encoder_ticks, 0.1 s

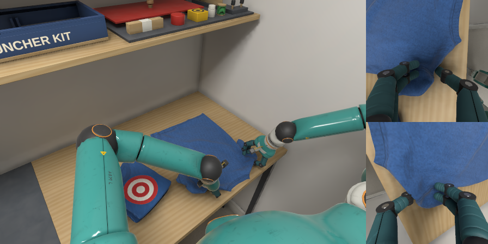R joints 102 87 -111 119 -114 37 -126, 485 -302 28, 38 14 -92, 90 19 40, 30, tips 0 -25 145, 12 23 146, -12 21 146. L joints 108 30 -97 114 -123 64 -43, 407 -76 31, 34 -22 -91, -91 -33 -26, 31, tips 0 24 145, 12 -23 146, -12 -24 147. Torso joints 443. Base. Camera -14 177 738, 72 -25 -65, -30 -95 3
3212,3038,787,3400,751,2467,615,30,0,-25,145,12,23,146,-12,21,146,3271,2385,950,3348,645,2779,1555,31,0,24,145,12,-23,146,-12,-24,147,443,0,0,2048

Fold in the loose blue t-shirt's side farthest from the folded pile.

3212,3038,787,3400,752,2466,615,40,0,-29,146,12,28,147,-12,28,147,3271,2385,949,3348,645,2779,1555,40,0,29,145,12,-28,146,-12,-28,147,443,0,0,2048
